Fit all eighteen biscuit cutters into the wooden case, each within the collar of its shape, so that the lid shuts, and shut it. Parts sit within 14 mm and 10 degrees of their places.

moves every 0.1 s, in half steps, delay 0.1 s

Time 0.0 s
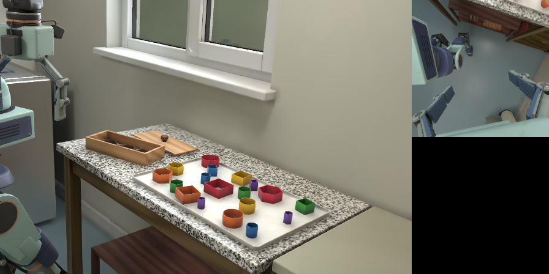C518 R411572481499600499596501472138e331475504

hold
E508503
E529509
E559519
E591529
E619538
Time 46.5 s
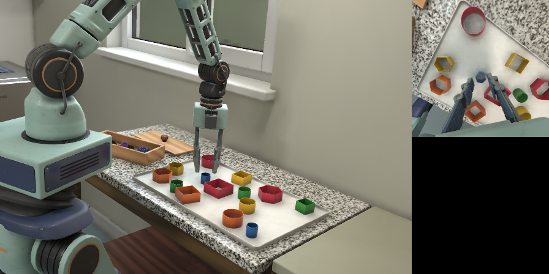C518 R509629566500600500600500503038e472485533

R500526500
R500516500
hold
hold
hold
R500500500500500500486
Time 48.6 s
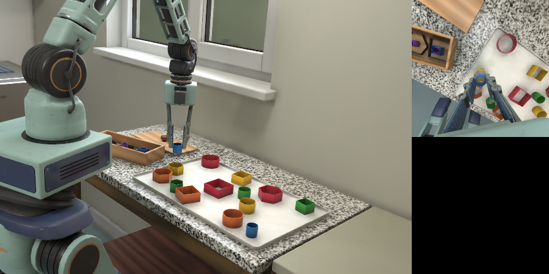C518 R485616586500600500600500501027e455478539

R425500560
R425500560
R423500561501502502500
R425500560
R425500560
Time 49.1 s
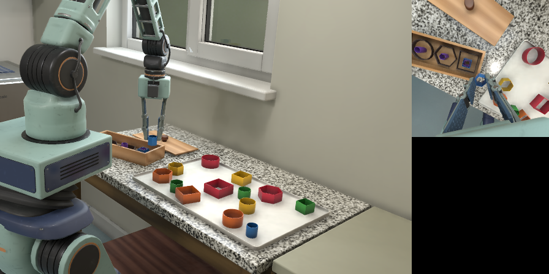C518 R464617603500600500600500499027e446479549

R425502560500502500500
R427504559
R430510556
R448516544
R473520527
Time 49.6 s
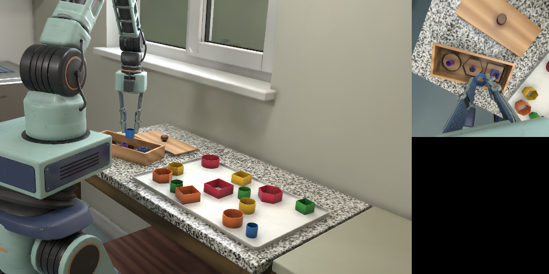C518 R444618619500600499600500498027e437484559

R492518515
R499512508
hold
hold
R502500499
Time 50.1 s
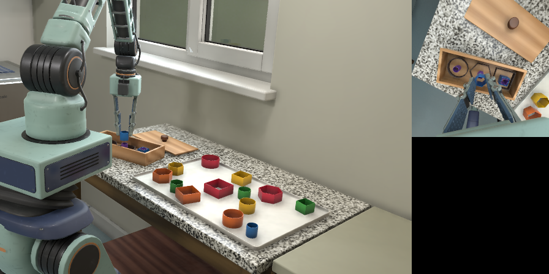C518 R440622624500600500600500498027e436488563

hold
hold
R500510500
R500522503
R500532503
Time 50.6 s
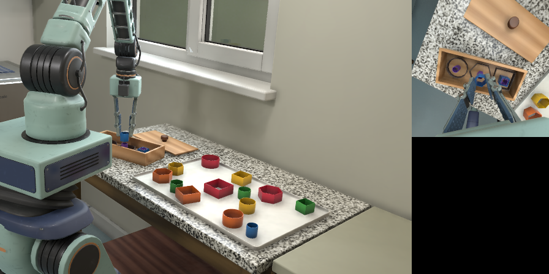C518 R441623623500600500600500498027e436488563

R500536500
R500536500
R500532500
R500518500
R500506500
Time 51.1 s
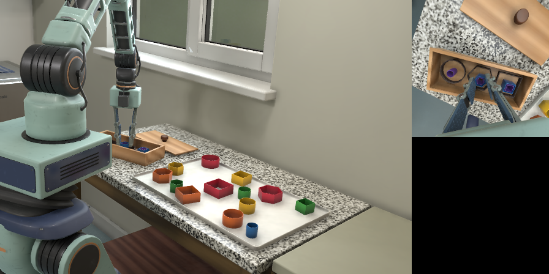C518 R441632624500600499600500498027e436493568

hold
hold
R500502500500502500510
R500502500500502500505
R500502500500500500500
hold
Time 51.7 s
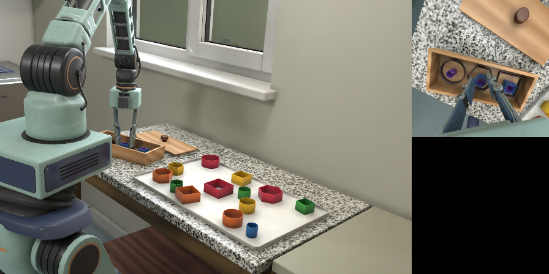C518 R441632624500600500600500497033e436493568

R500486500
R500462500
R510450487
R526450463
R545466439500502500506
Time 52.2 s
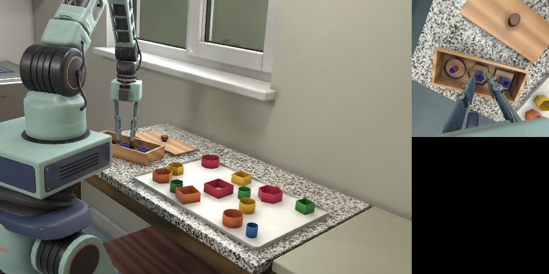C518 R443623620500600500600500498033e437487562

R557482424
R562494415
R563500413498502501500
R564500415
R564500415499502498500
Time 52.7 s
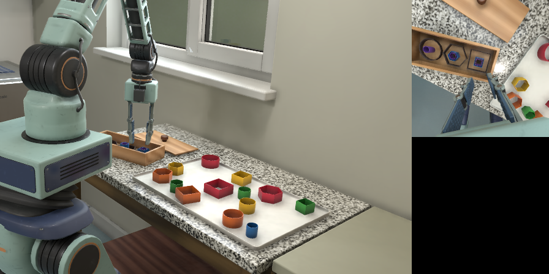C518 R459621598499600500600501496039e445479548

R563500413499502498500
R562500415
R563500416500502500500
R562500415
R562500415499502498500
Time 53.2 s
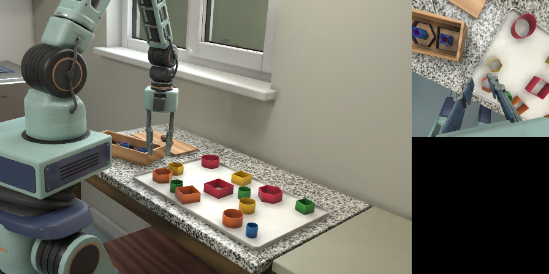C518 R475621576500600501600500494039e451475538

R562500415497502500500
R563500413497502500500
R564500415
R563500416500502500500
R564500415
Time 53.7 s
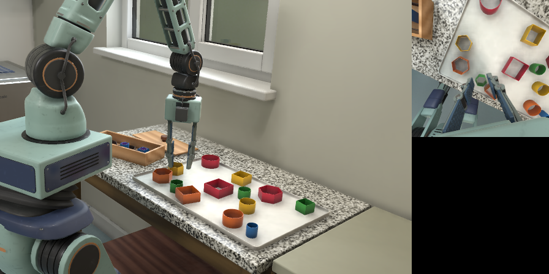C518 R492621553500600500600500493039e459474525

R564500415499502498500
R563500413499502498500
R562500415499502498500
R563500413499502498500
R563500416499502498500
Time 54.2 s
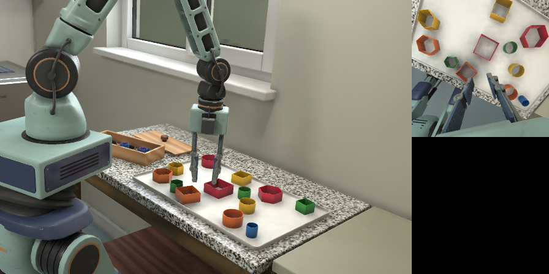C518 R509621529500600500600500491039e466475512

R563500416
R563500416500502500500
R564500415
R561504418499504498500
R557512421
